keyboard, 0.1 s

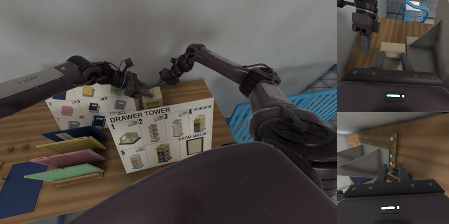R -59 530 539, -69 72 -3, 69 67 27, 28. L -90 440 417, 75 64 17, 22 0 -97, 43. Base. Camera 649, 0 83 56, 100 0 0

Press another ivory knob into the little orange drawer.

R> a10 w9 i7 q5 L> x10
